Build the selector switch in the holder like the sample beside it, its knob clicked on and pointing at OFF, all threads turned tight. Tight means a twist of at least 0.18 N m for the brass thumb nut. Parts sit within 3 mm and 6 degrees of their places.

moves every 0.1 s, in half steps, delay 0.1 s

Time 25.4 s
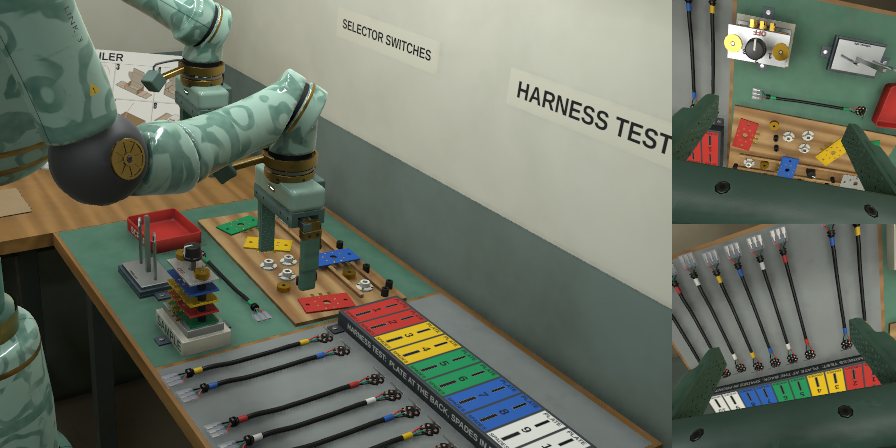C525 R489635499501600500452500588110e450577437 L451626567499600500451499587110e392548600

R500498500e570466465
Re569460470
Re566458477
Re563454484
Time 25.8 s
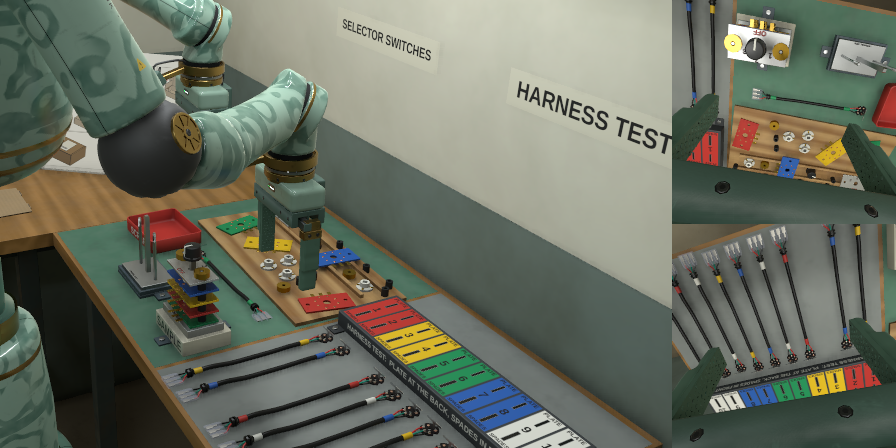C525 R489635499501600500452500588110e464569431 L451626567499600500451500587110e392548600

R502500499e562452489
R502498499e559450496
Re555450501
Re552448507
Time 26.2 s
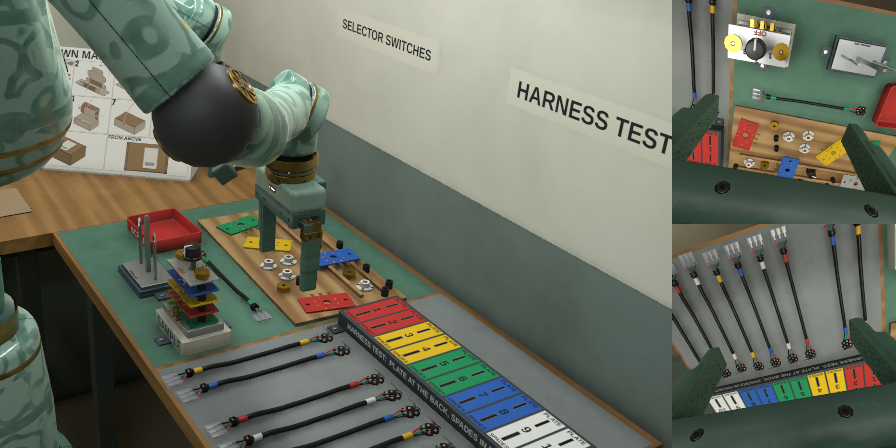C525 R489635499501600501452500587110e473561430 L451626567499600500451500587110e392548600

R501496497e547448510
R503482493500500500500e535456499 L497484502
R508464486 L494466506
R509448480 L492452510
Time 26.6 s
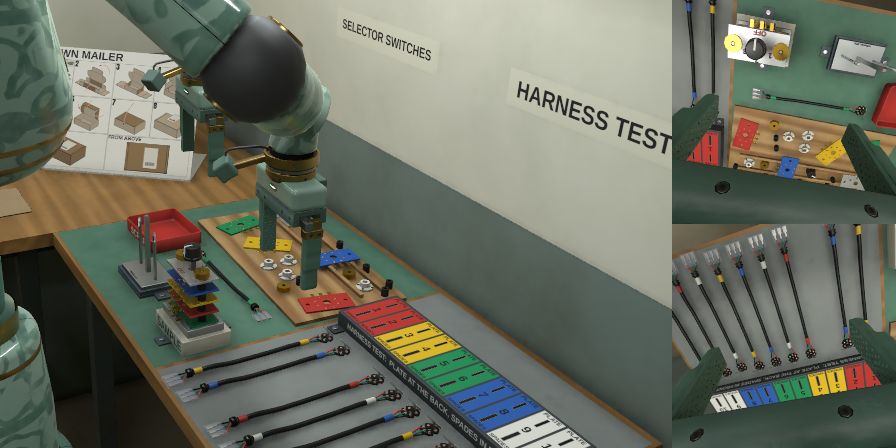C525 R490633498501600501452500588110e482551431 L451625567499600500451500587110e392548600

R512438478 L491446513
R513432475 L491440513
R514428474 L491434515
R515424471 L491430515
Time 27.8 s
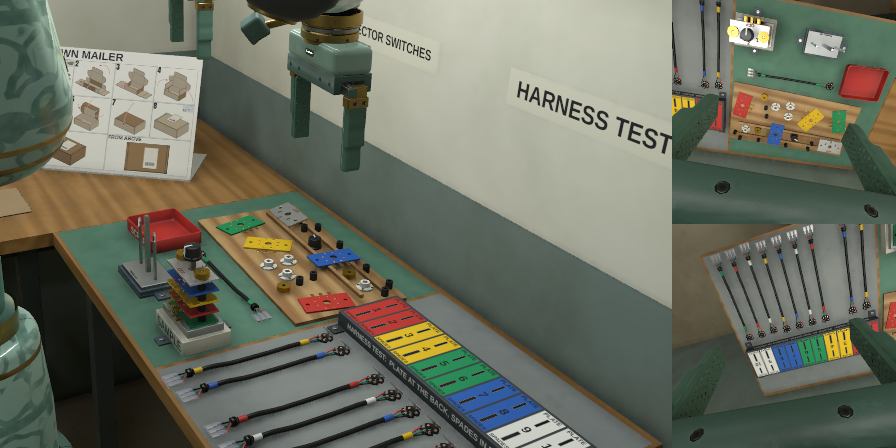C525 R500583479501600501451500587110e490521406 L446579578500600500451500587110e384520616

R517408468 L490416518501500502500
R518412469 L490420518
R518414469 L490422518
R517418470 L491426515
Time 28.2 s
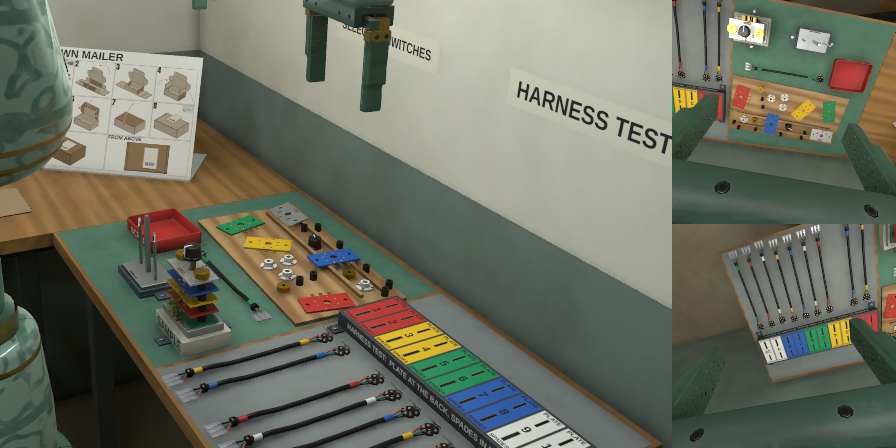C525 R504564472501600501451500587110e489511400 L444561581499600500451500587110e381509618

R515422471 L491430515
R514428474 L490436514
R513434475 L491442513
R510444479 L493450511
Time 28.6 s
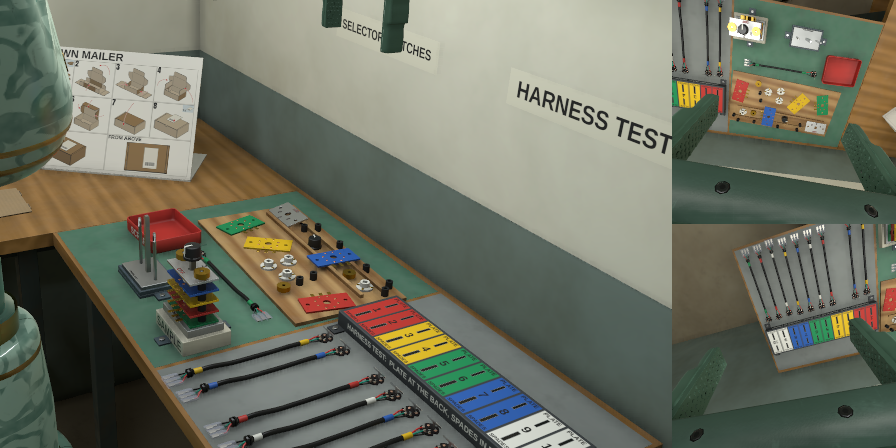C525 R507548467501600501451500587110e487504397 L442547584500600500451500587110e379501619

R510452482 L495456510
R507470489 L497472507
R502488496501502502500
hold
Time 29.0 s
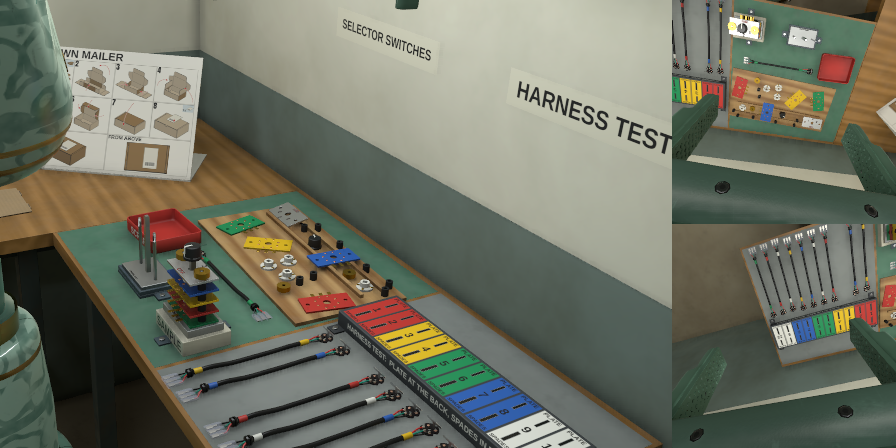C525 R509540463501600500451500587110e487501396 L441539586499600500451500587110e378497619

R500500500500500500500
hold
R498504501 L499504498
R498514501e500510500 L499512498e499502498
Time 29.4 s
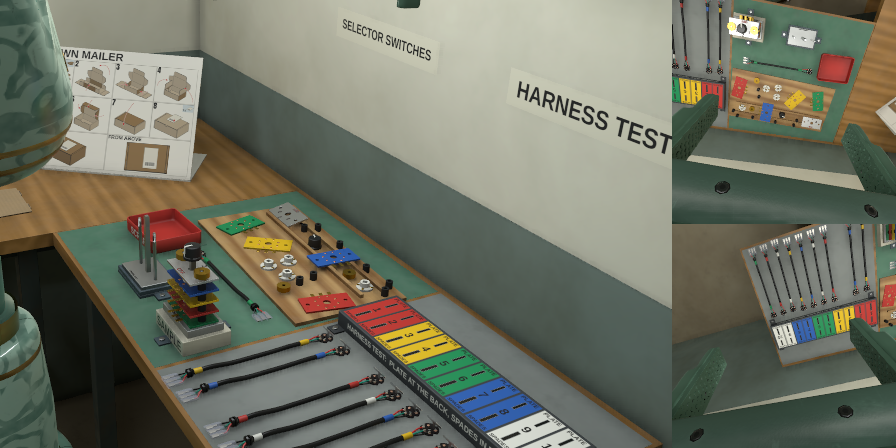C525 R509540464501600501452500588110e487501396 L441540586499600500451500587110e378497619

R500524500e500520500 L498524501e499508498
R499534498e499528498 L498534501e497518499
R500540500e498532497 L500542500e497524499
R499550498e499540498 L499550498e497534499
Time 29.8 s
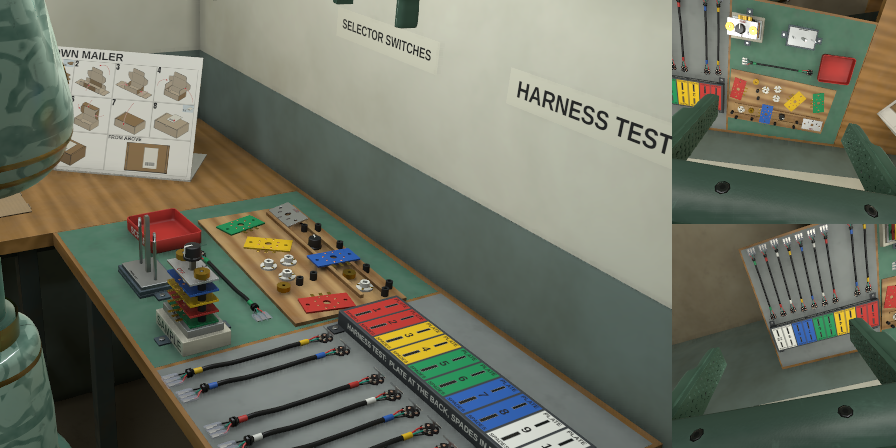C525 R509547464501600501452500588110e486506395 L441547586499600500451500587110e378501619

R499546498e499542498 L498546501e499536498
R498544501e500542500 L498544501e497536499
R498546501e500544500 L500546500e500538500
R500540500e500538500 L499540498e502536499
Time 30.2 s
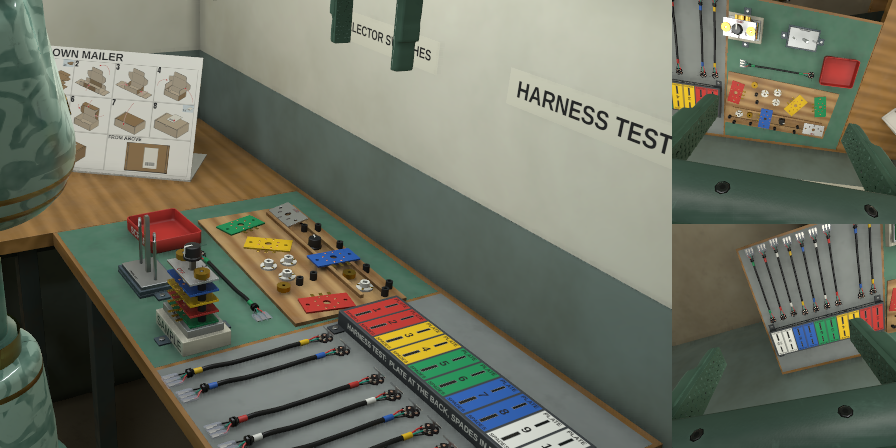C525 R508557464500600501452500588110e486515395 L441557586499600500451500587110e377509619

R500538500e500538500 L499538498e502536499
R499540498e500540500 L499540498e500538500
R499542498e500540500 L500540500e500536500
R500540500e500538500 L498540501e500534500
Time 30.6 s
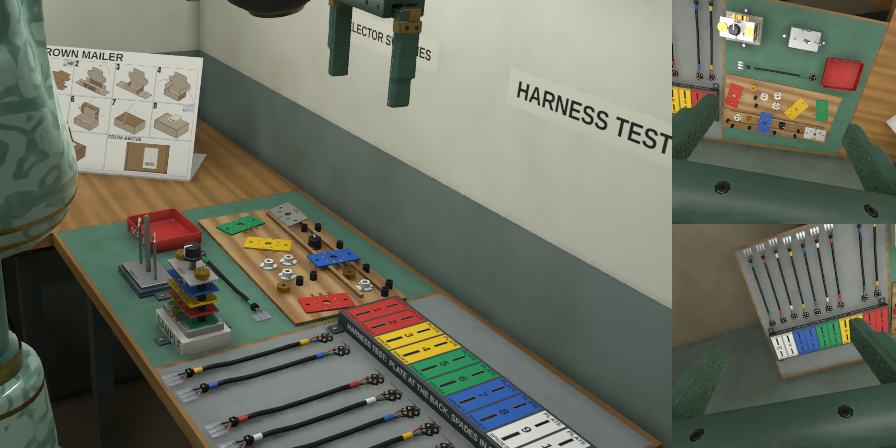C525 R509565464501600501452500588110e486522395 L441564586499600500451500587110e377514619

R500534500e500534500 L498534501e500532500
R498534501e500532500 L500534500e500530500
R497536499e500534500 L500536500e502532499
R500536500e500538500 L499538498e502534499
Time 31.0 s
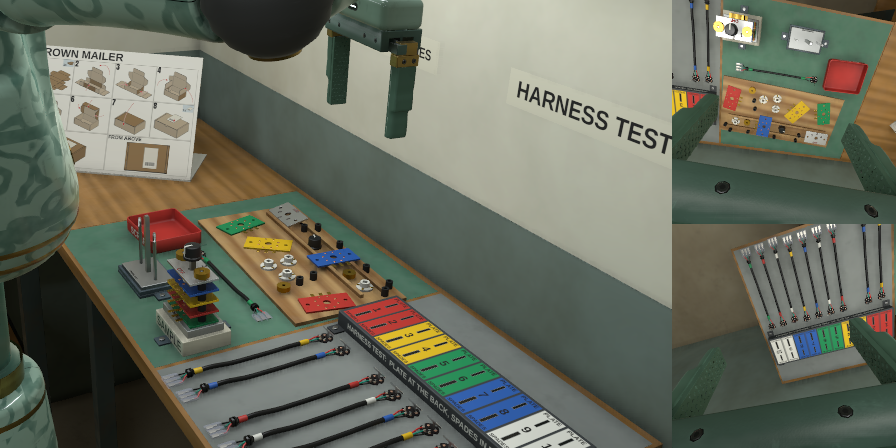C525 R509574464501600501452500588110e486531395 L441573586499600500451500587110e377523619

R500538500e500542500 L499540498e500538500
R500544500e500544500 L500544500e500542500
R499548498e502546499 L498546501e500542500
R500548500e502546499 L498546501e500542500
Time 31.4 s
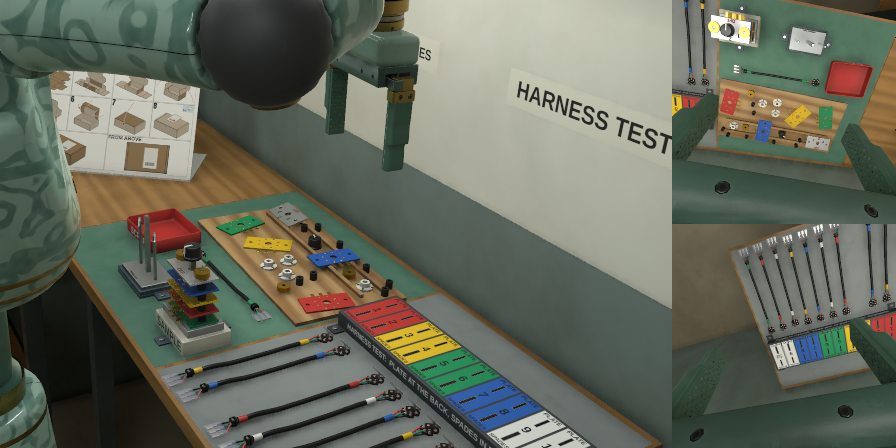C525 R509583464500600501452500588110e487540395 L441583586499600500451500587110e377531619

R500546500e502546499 L499546498e503542501
R499540498e502540499 L499542498e503538501
R499536498e502536499 L500538500e500532500
R497534499e502536499 L498534501e500534500
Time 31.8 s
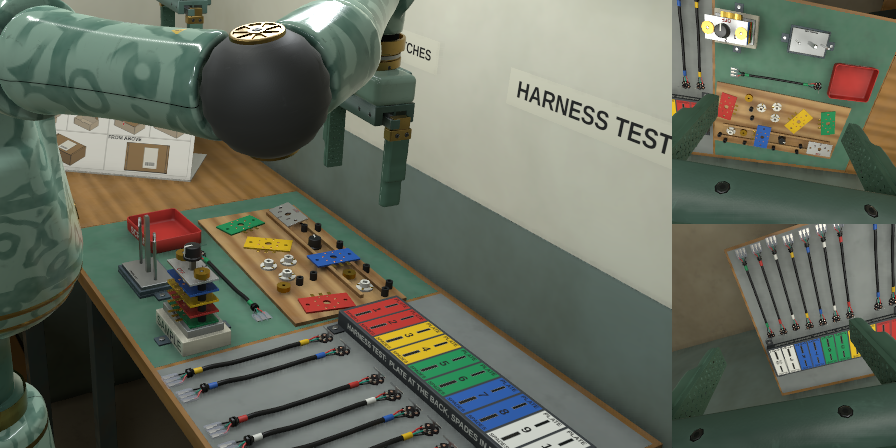C525 R509592464501600501452500588110e487549395 L441592586499600500451500587110e377539619

R498528501e503536501 L497528499e500532500
R500518500e501524502 L499518498e500520500
hold
R499502498
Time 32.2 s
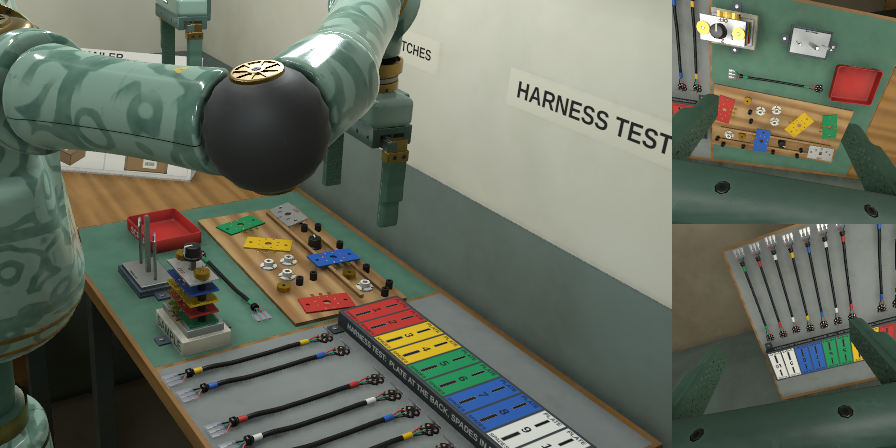C525 R509596464501600501452500588110e487554395 L441596586499600500451500587110e377544619

hold
hold
hold
hold
R500506500 L498506501
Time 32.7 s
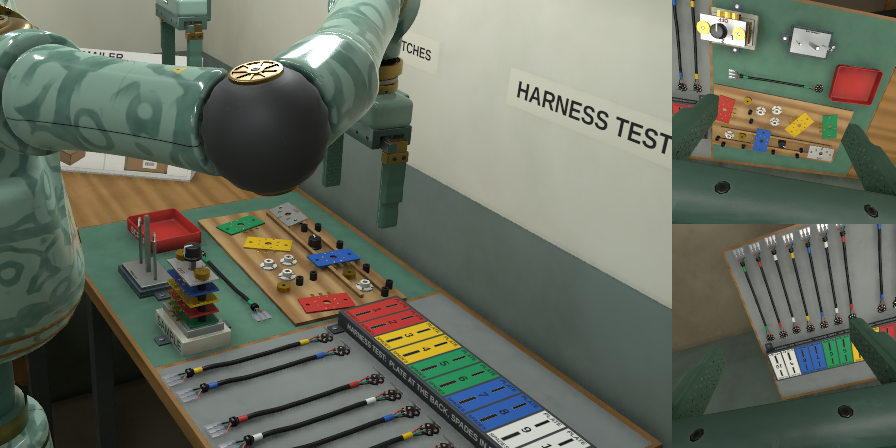C525 R509596464501600501452500588110e487554395 L441596586499600500451500587110e377544619

R500514500e500514500 L498514501e500510500
R498524501e502526499 L500524500e502520499
R497534499e502536499 L500534500e503530501
R500542500e502540499 L500542500e504536502
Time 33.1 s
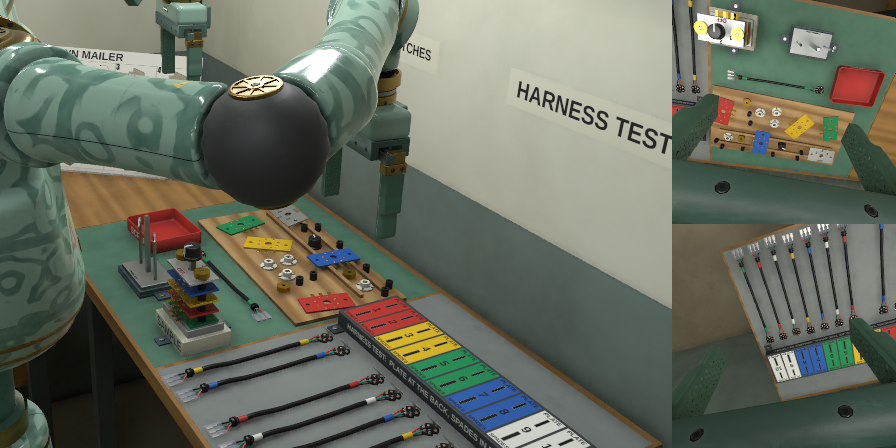C525 R508601464501600501452500588110e487558395 L441601586499600500451500587110e377548619

R502548499e502538499 L500546500e502538503
R500544500e503540501 L498544501e501538502
R500544500e503544501 L498546501e504544502
R498542501e504544500 L500542500e504542502
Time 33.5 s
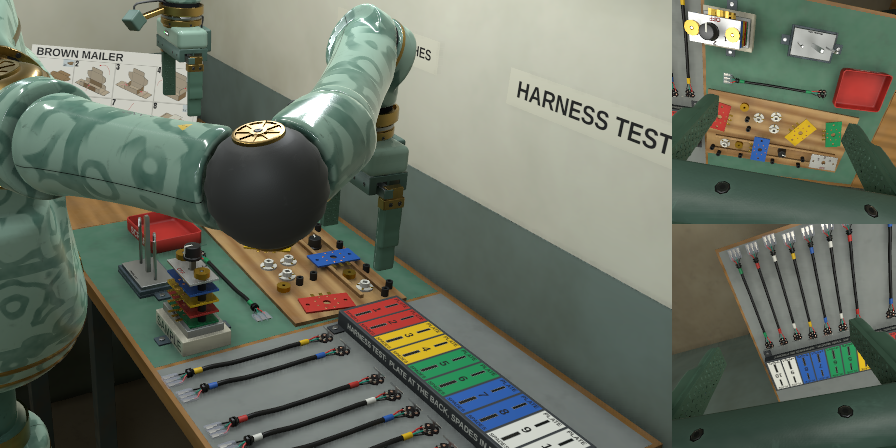C525 R509611464501600501452500588110e488567395 L441610586499600500451500587110e377556620

R500544500e504546500 L500544500e504542502
R500544500e504546500 L499544498e502544503
R499546498e504548500 L499546498499498503500e505546504
R499546498e504548500 L500546500e505546504
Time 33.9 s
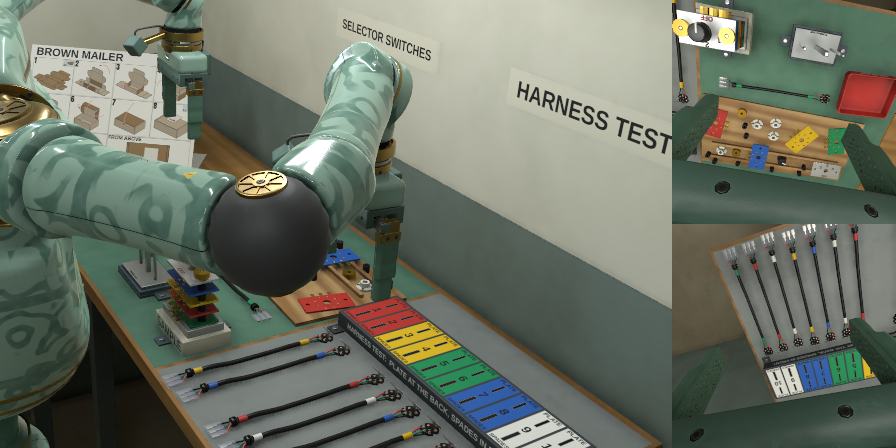C525 R509620464501600501452500588110e489577394 L441620586499600500451500587110e378565621

R500548500e504550500 L500548500500500500500e503548505
R500548500e506550501 L500548500e502550506
R498546501e506548501 L498546501e502548506
R498544501e506548501 L498544501e503546505
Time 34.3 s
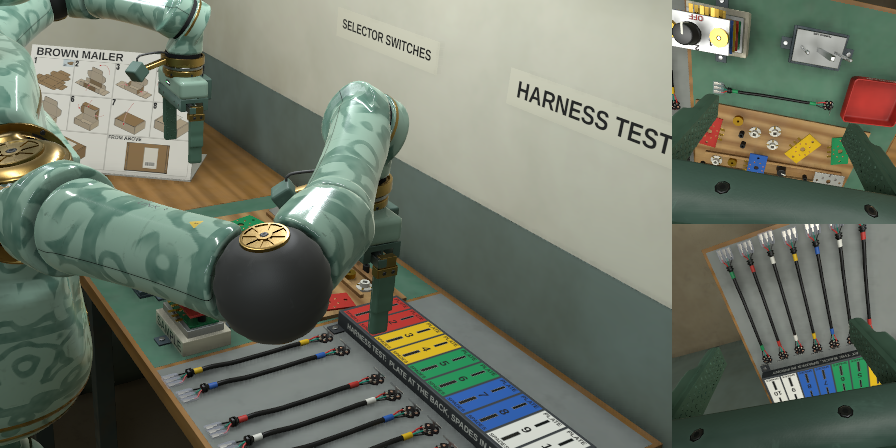C525 R509630464501600501452500588110e490587394 L441630586499600500451500587110e379575622

R500546500e507550500 L500546500e504546507
R499544498e507548500 L500544500e506546506
R499548498e506548498 L500546500e504548507
R499546498e507548500 L497546499e504548507
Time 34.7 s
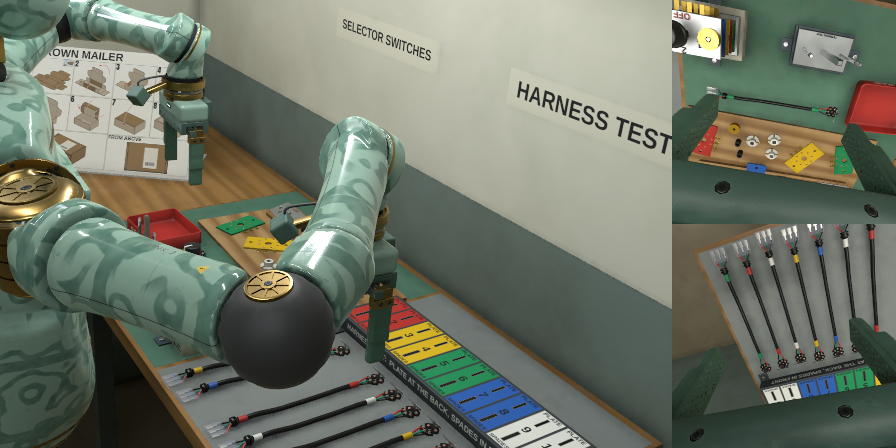C525 R509640464501600501452500588110e491597394 L441640586499600500451500587110e380585623

R500546500e507550500 L499546498e504548507
R500544500e507550500 L499544498e505546508
R497538499e507544500 L499540498e504540507
R497530499e507540500 L497530499e503536505
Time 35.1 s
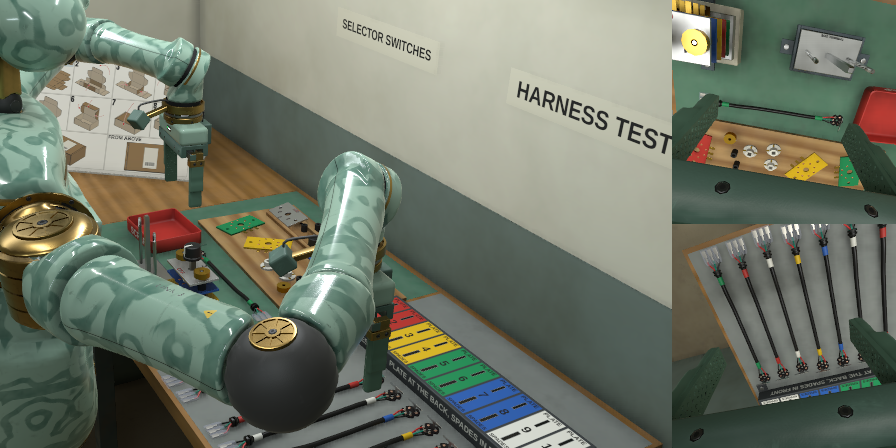C525 R509649464501600501452500588110e492607394 L441649586499600500451500587110e381595625

R497522499e506534501 L497522499e503532505
Re504518502
hold
hold
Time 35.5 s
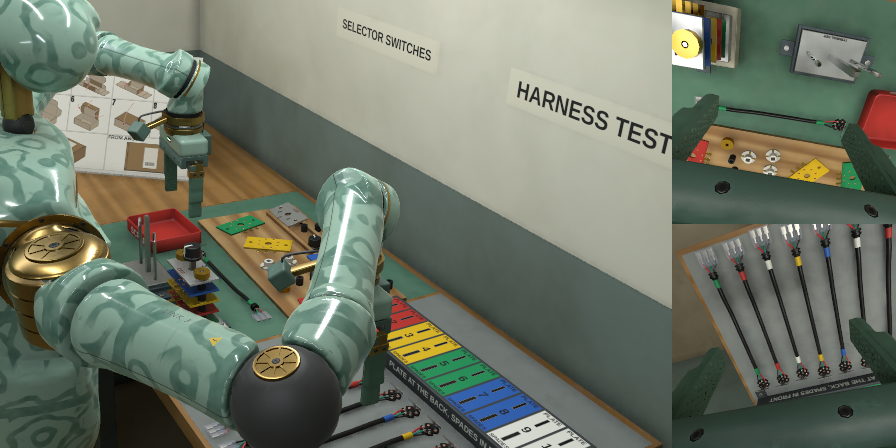C525 R509652464501600501452500588110e493612394 L441652586499600500451500587110e381599626

R499502498
hold
hold
L502510522500490500500
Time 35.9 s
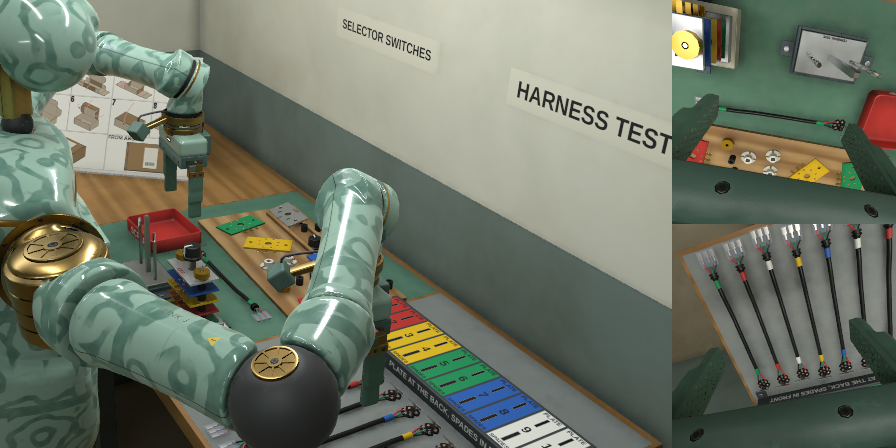C525 R509652464501600501452500588110e493612394 L441652586499600500451500587110e381599626

L507520548498478504500
L512530571494458506500
L514534581492442510500
L513536584491434508500
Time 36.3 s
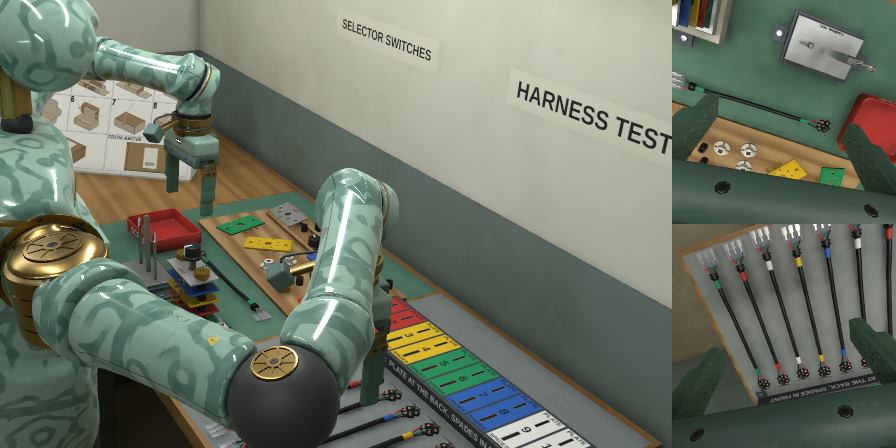C525 R509652464501600501452500588110e493612394 L443657599495600495429500571110e378602627

L513536584490432506500
L514536586489432505500
L517534586487432506500
L519534585488432503500
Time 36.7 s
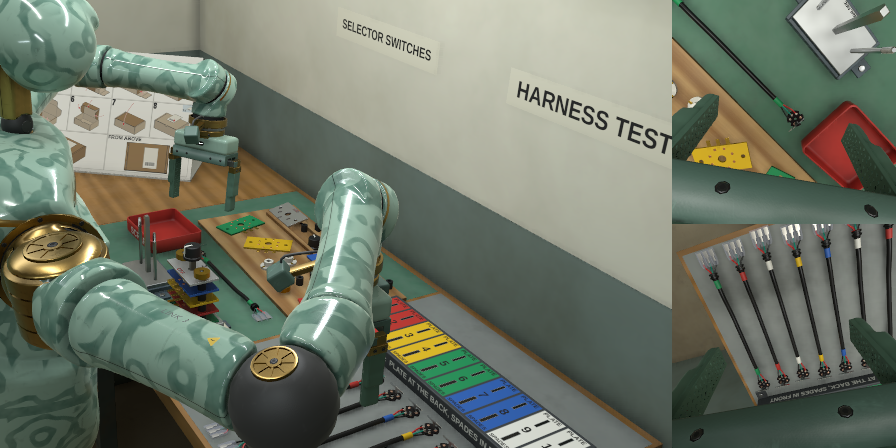C525 R509652464501600501452500588110e493612394 L446665617495598483404500529110e377606627

L520534584487432501500
L520536584487432499500
L523536585486430497500
L524534587488430496500
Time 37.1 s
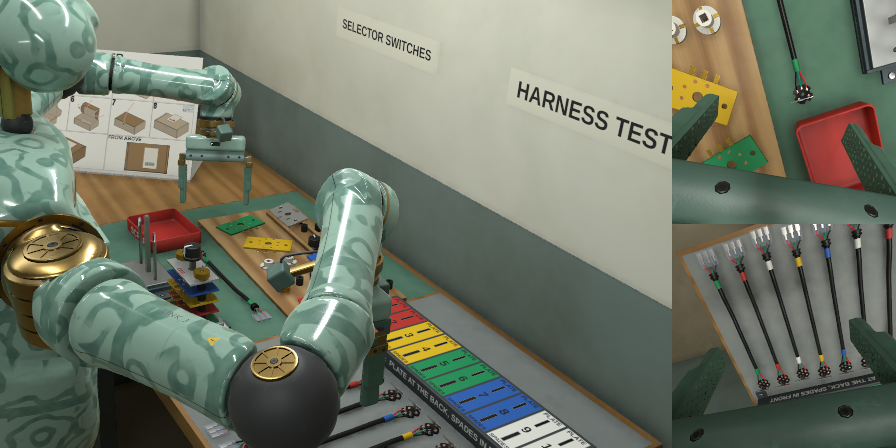C525 R509652464501600501452500588110e493612394 L450672635506596473402500480110e379610628

L524534589489432493500
L524534589490432492500
L525534588490436492500
L520528577495452492500
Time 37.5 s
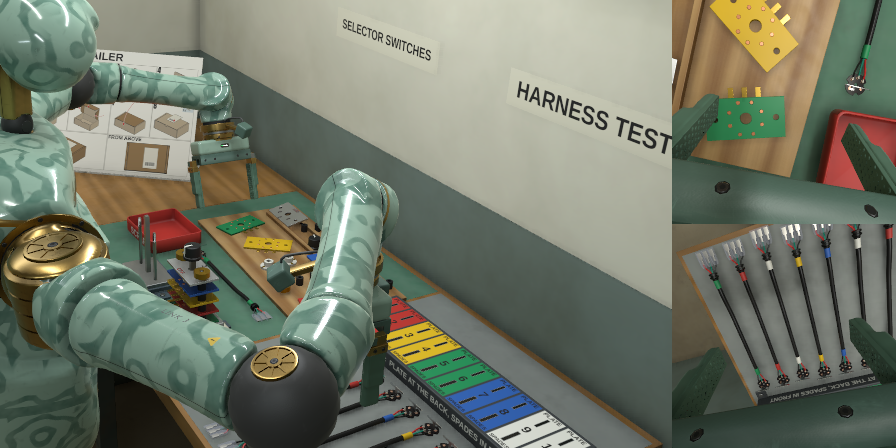C525 R508652464501600501452500588110e493612394 L455680654524593471423500437110e384616627

L517522560498472494500
L511512533501488497500
hold
hold
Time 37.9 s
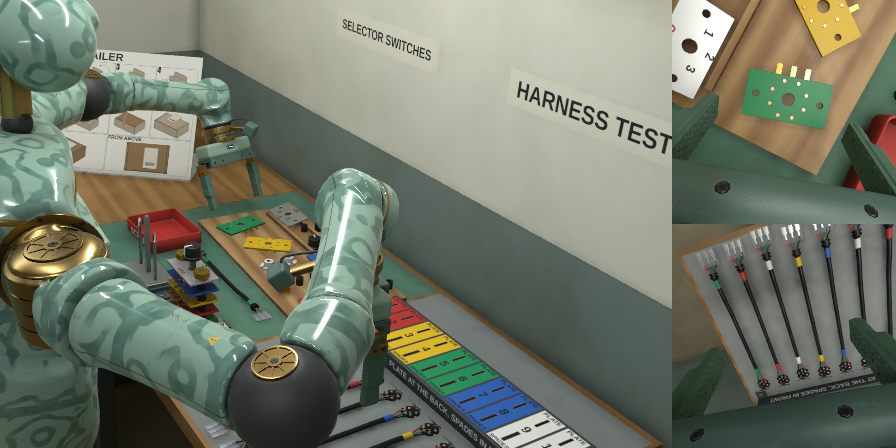C525 R509652464501600501452500588110e493612394 L457683662529592474431501427110e390619626

L500498500
hold
hold
L502520492499498498500e495516503
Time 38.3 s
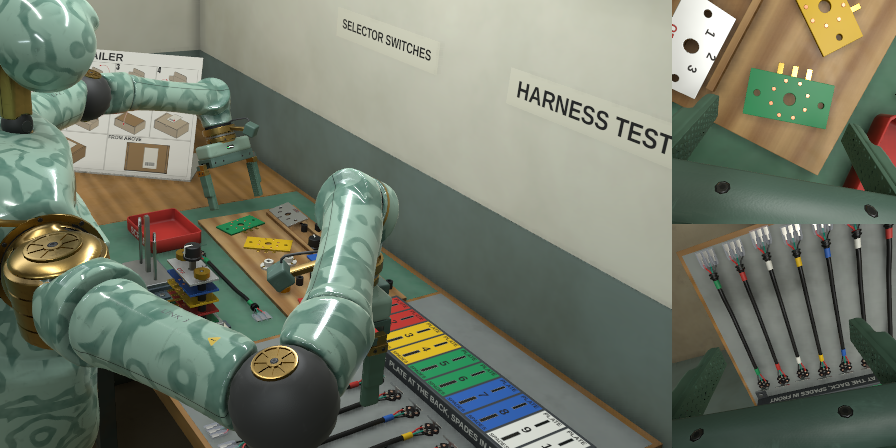C525 R509652464501600501452500588110e493612394 L457683662529592474431501427110e390619626

L502540485497498499500e490530499
L502550485e497536499
L505544490e501530494
L503528493
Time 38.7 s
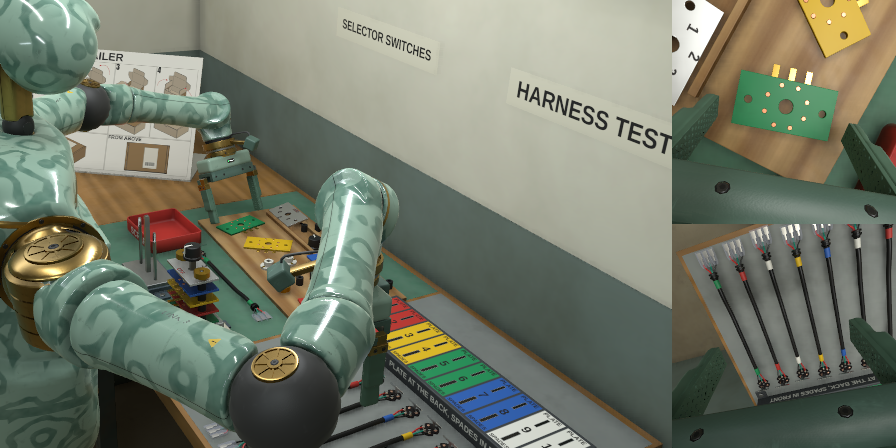C525 R509652464501600501452500588110e493612394 L458692659530592473432500427110e390625626

hold
hold
hold
L499498498500500500472
hold
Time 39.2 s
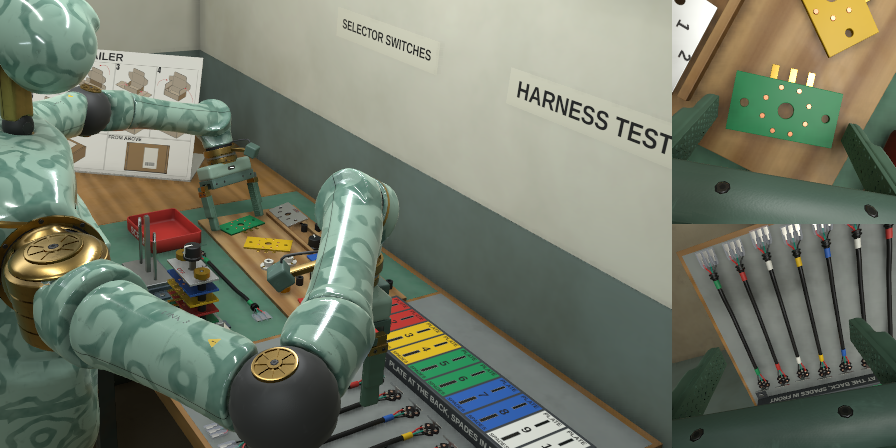C525 R509652464501600501452500588110e493612394 L458693659530592473432500427110e390626626

hold
L500500500
L499486498
L498460494500502500500
L488440477500518500500
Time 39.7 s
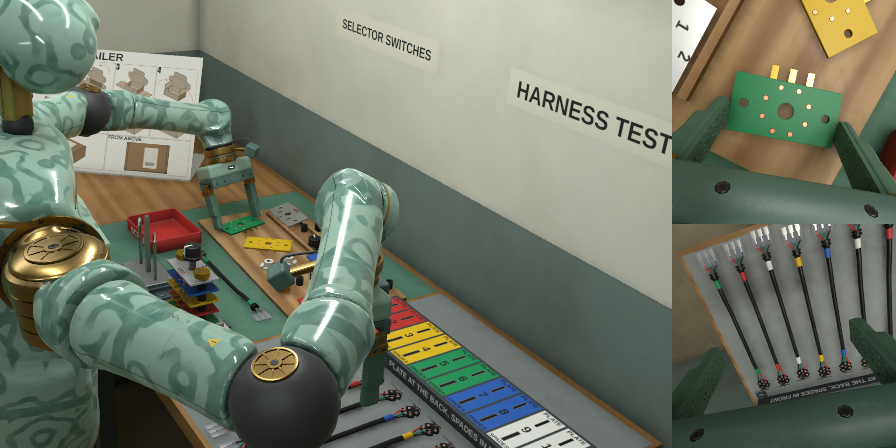C525 R509652464500600501452500588110e493612394 L458691659530592473432500427092e388624626

L474436448500542500500
L463442426500560500500
L457448418500570500500
L456452416498574501500
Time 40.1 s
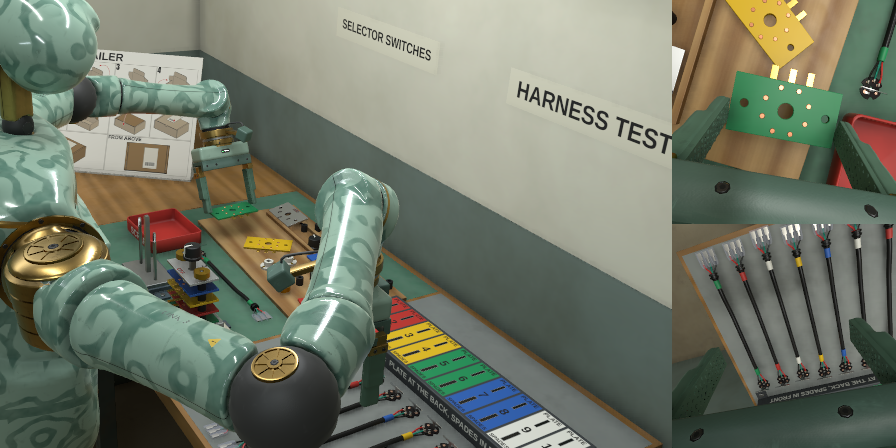C525 R509652464500600501452500588110e493612394 L452679648520592466413501451092e380619628

L455454417498574501500
L455454417498574501500
L455454417498574501500
L456454419498574501500
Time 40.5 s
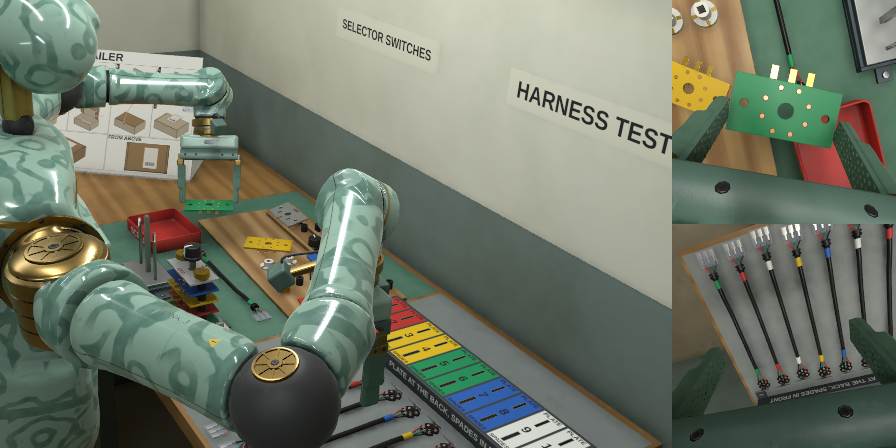C525 R509652464500600501452500588110e493612394 L444670630500592461400501502092e375616628

L455454422498572501500
L455458422498572501500
L456462419498574501500
L455470417498572501500
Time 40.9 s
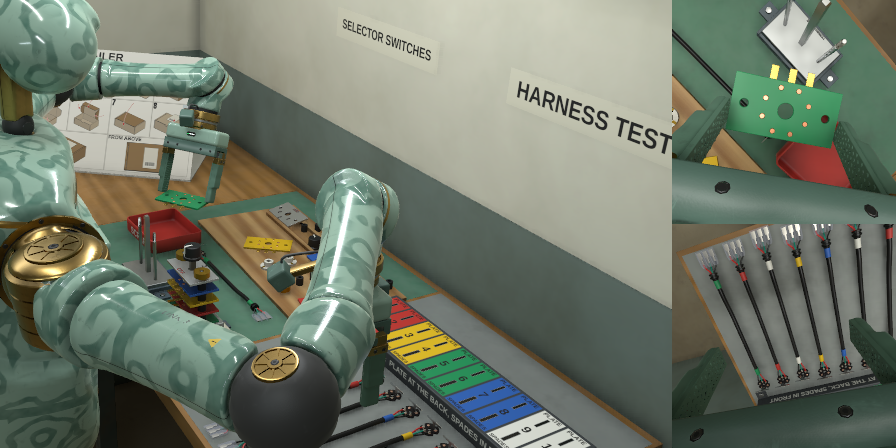C525 R509652464500600501452500588110e493612394 L435661614481592467414501551092e373613628

L454480416498570501500
L460496426498554501500e506484498
L474512448498532501500e509496499
L486516471498514501500e503504501
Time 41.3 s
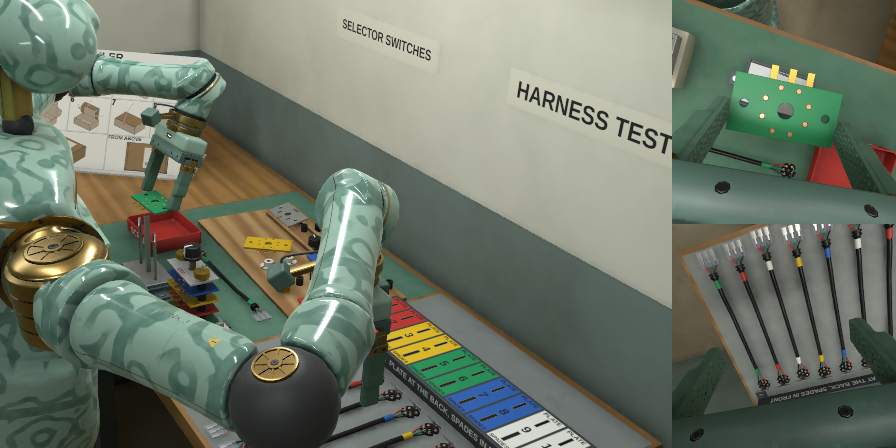C525 R509652463501600501452500588110e493612394 L426658598469592478444501583092e373610628

L494510487
hold
hold
hold
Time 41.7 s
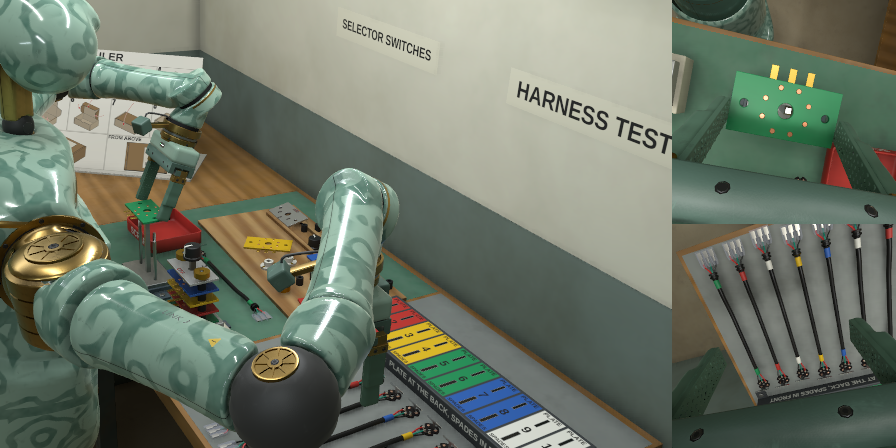C525 R509652464501600501452500588110e493612394 L425660596468592478447501585092e374611628

L498506504
L496514505501500502500
L498522504
L498526501
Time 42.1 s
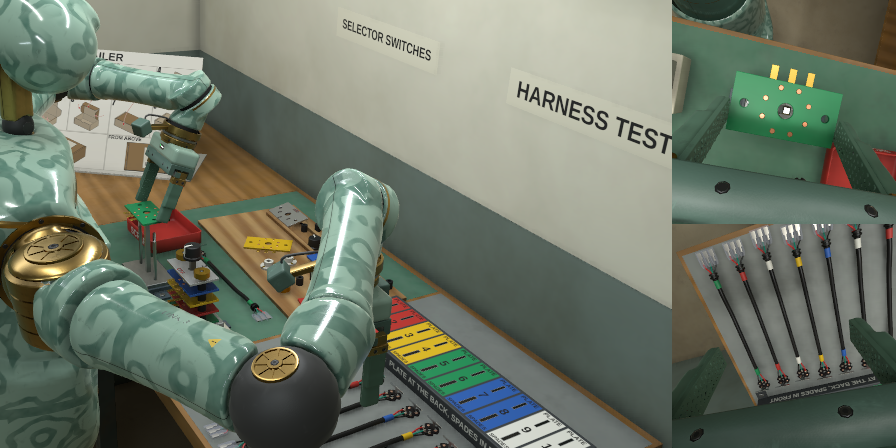C525 R509652464501600501452500588110e493612394 L425662597467592479447501584092e373612628

L500526500
L500522500
L499520498
L499520498500500500500
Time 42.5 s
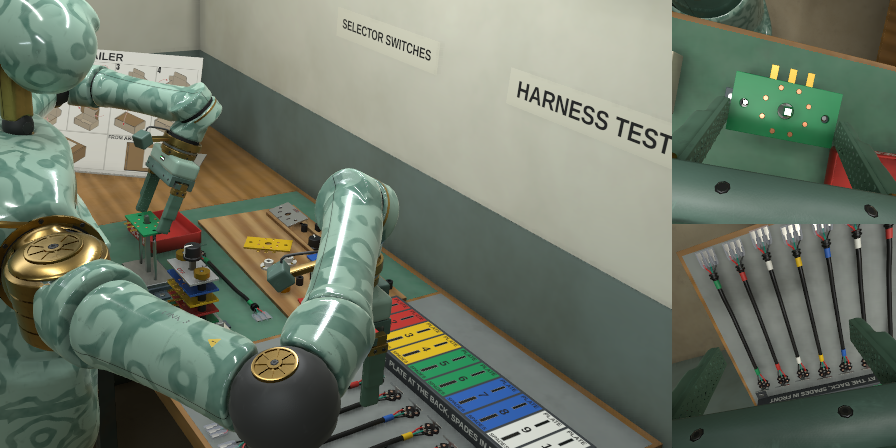C525 R509652464501600501452500588110e493612394 L425668597467592479447500585092e374615628

L499520498
L500518500
L500512500
hold
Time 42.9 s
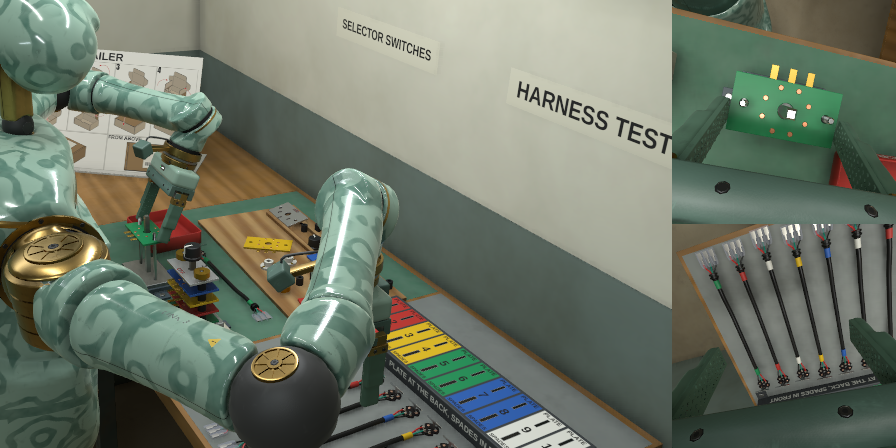C525 R509652464501600501452500588110e493612394 L425672597467592479447500585092e374616628

hold
hold
hold
L498514501498500501500
L498532501
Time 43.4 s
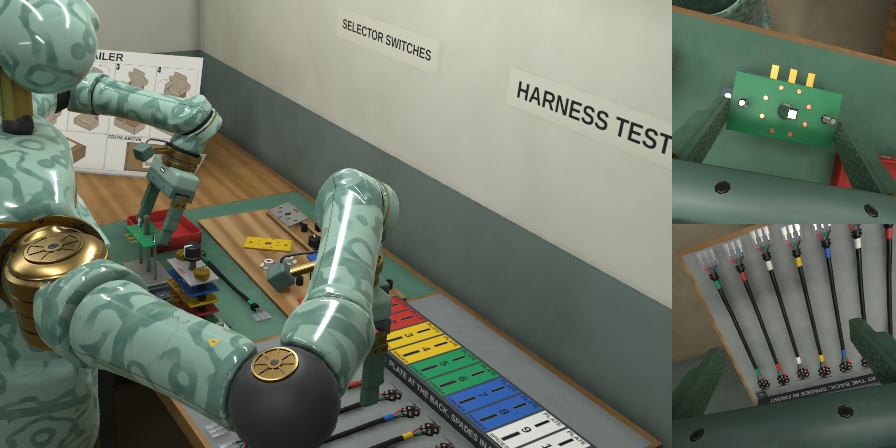C525 R509652463501600501452500588110e493612394 L425673597467592478446500584092e374617628

L497546499
L499548498
L500548500500500500500
L500548500
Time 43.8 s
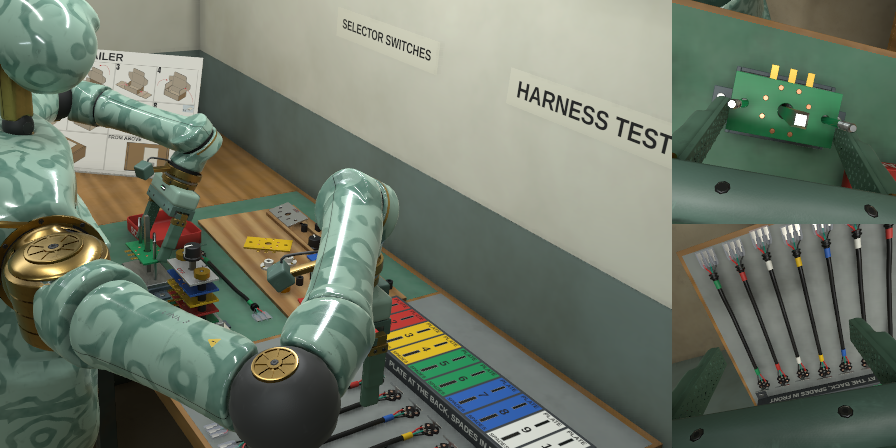C525 R509652464501600501452500588110e493612394 L425683597466591478447500585092e375621628

L500540500
L499530498
L499516498
hold
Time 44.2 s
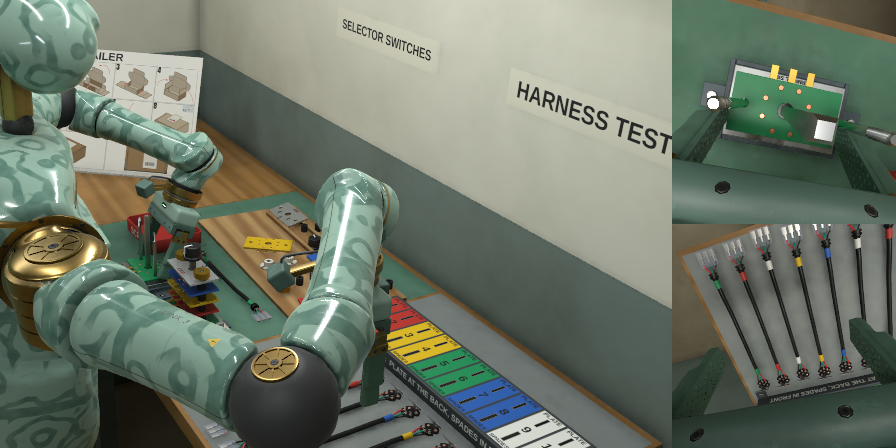C525 R509652464501600501452500588110e493612394 L425690597466591478447500585092e375624628

hold
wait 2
L498498501
hold
hold
